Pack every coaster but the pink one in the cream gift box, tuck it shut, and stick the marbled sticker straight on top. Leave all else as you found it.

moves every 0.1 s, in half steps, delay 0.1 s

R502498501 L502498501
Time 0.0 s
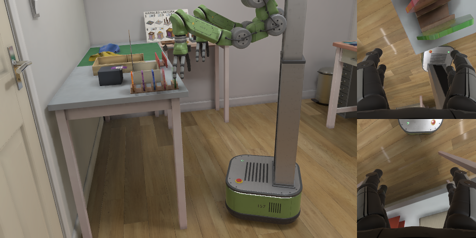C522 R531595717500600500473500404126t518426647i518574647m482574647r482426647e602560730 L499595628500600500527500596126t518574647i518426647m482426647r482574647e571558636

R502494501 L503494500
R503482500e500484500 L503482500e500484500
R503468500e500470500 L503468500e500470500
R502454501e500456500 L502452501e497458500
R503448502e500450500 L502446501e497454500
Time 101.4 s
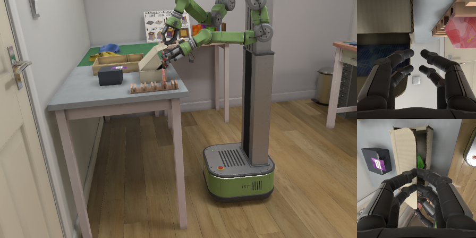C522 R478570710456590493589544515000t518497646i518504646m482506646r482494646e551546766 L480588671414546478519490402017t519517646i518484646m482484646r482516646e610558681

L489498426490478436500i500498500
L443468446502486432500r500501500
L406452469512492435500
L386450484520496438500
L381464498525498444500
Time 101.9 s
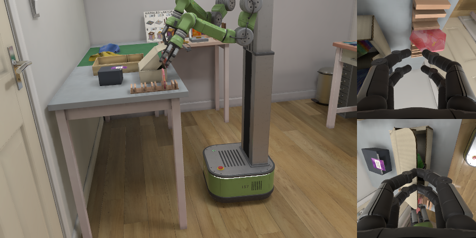C522 R478570710456590493589544515000t518497646i518504646m482506646r482494646e551546766 L471585656454583469522477405020t519518647i518482646m482482647r482518646e563561681

L385484506526498450500
L393500521526500457500
L401506542529500464500
L413512566532500473500
L432514594531502485500
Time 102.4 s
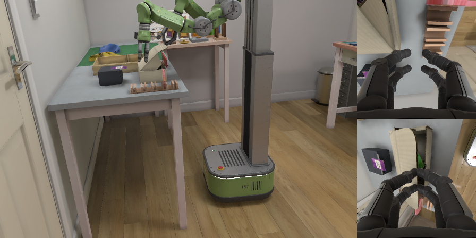C522 R478570710456590493589544515000t518497646i518505647m482505646r482497646e551546766 L443583662492599492516493402020t519518647i518482646m482482647r482518646e519540676

L448516613528502496500
L458518620527500500500
L463522616526500502500
Ri500491496 L469536601523500502500
L478552575517500500500
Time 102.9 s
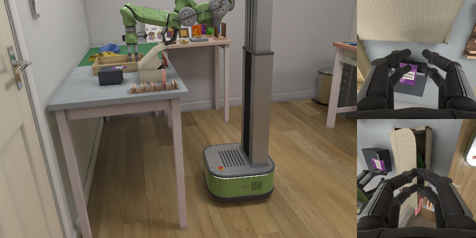C522 R478570710457590493589544515000t518497646i518505647m482505646r482497645e551546766 L429587691497599516515516403020t519518647i518482646m482482647r482518646e508532683

L491570540509500501500
L504572515
L515556503
R500508500 L519534501502500501500
R494526498500502497500
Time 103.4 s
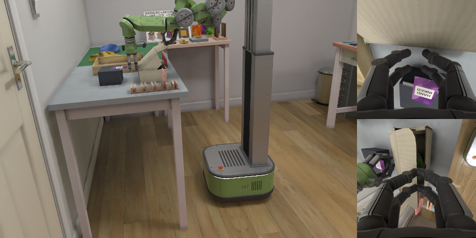C522 R478570710457590493589544515000t518497646i518505647m482505646r482497645e552546766 L428601699497598522515522404020t519518647i518482646m482482647r482518646e508536684

R488544499500502500500 L507508500
R484554498499500514500 Lt500501500
R488548499496500522500
R496526499497500515500t500506497i500488494m500490495r500508496
Rt500507497i500486494m500488495r500510496
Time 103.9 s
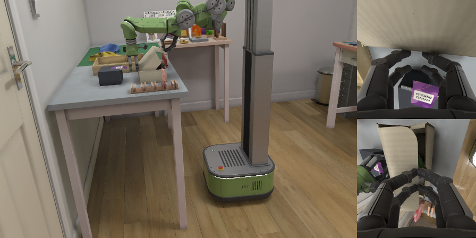C522 R475580709450586492585551513000t518496646i518507647m482507647r482496646e555552770 L429602699496597523515523404020t518517646i518482646m482482647r482518646e508536684

Rt500508496i500484493m500487494r500512495
Rt500509496i500483492m500486493r500513494 Lt501501501i500500501
R504514501t500508496i500484492r500512494 L507502500
R515550503500500503500t500502498i500492495m500493496r500504497 L506494499
R516574505499498504500t500493500i500503498m500503499r500494500 L507488497
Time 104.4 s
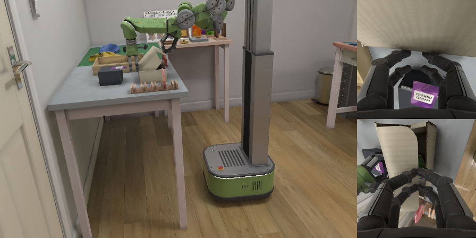C522 R476582709448585492584552513000t518496646i518507647m482507647r482496646e556554771 L429602699496597523515523404020t518518647i518482647m482482647r482518646e508536684

R502568501498498506500t500489501i500508500m500508500r500489501 L510484500
R487546498497500510500 L513480502
R482526497497500515500t500491502r500492501 L519480504t500500499
R488516499496500519500t500493501r500494501 L525476506t500499499
R496516502496500526500t500498500i500501500r500493501 L535476510
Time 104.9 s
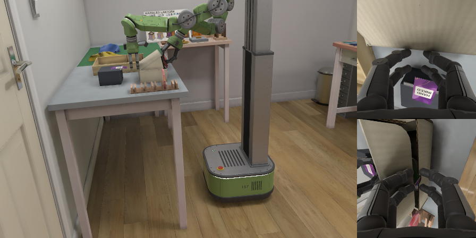C522 R474595709441580490579560513013t518485647i518514647m482514646r482490645e560558775 L431597700496597523515523404022t518521648i518482647m482482647r482518646e512537684

R500514503496500529500t500501500r500492502 L544474517i500500499
R502514501494500528500r500493502 L558472522t501497498
R498516499496500522500i500504501r500498501 L568472525t502496498
R494520498i500506502r500502500 L574476521t502496499
R482522497498498506500i500506503 L570490519t503496499i500502500m500504499r500497499
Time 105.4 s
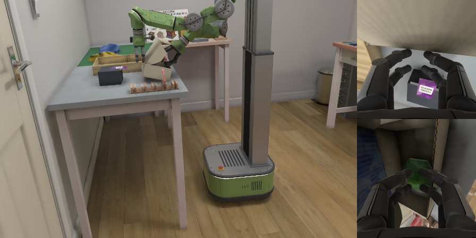C522 R475597709425565489565576511010t518485647i518511645m482514646r482482647e564561780 L442587703493597522514522404022t516521646i518483646m482482647r482518646e522540685

Ri500506502m500502501 L543506512502498494500t502494498i500509497m500511496r500490496
R494504501i500505501 Lt501502501i500499500m500499500r500500501
R500496500i500500499r500501500 Li500497501m500496501r500503501
Lt500503502m500494502
Ri500498500
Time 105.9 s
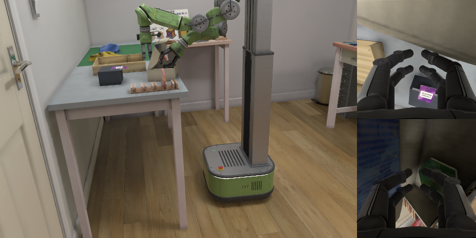C522 R472600709425564487563577511016t518485647i518517647m482515647r482484647e563562780 L449587705496597522516523404018t519518646i518484646m482483646r482516646e527542686

Ri500498500
R504498501 L504500501
R504498501
R503498500 L503500502
hold
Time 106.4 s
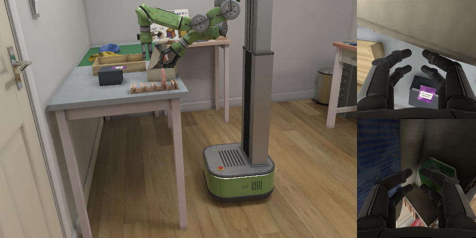C522 R472599709424564487563577511014t518485647i518515647m482515647r482485647e564562780 L449587705496597522516523404019t518518647i518483646m482482646r482518646e527542686

R503498500
Rt500499500i500501500r500499500
Rt500495500i500505500m500505500r500495500 L488496499
L471490496t500499500
L457484491
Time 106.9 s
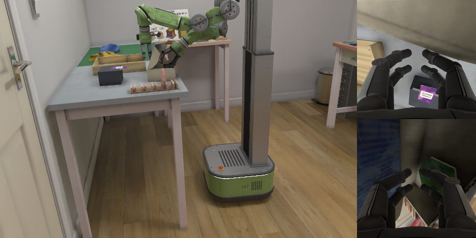C522 R472599708424564487563577511021t518481647i518518647m482518647r482482647e564562780 L446586705496597522515523404019t518518647i518483646m482482646r482518646e524541686

L455484487
L463476466499504504500
R502498501 L475464440500510510500
R504482501 L489456413498516516500
R506464499 L499450393498520520500
